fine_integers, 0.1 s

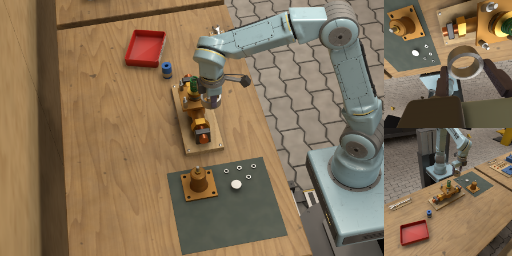R 486 -120 210, -1 0 -100, 0 -100 0, 59. Base. Camera 693 1013 1480, -8 -64 -77, -98 18 -5
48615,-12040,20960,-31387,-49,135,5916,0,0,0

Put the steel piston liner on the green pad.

46863,-6773,18460,-31422,-44,142,4975,-5,-1,2
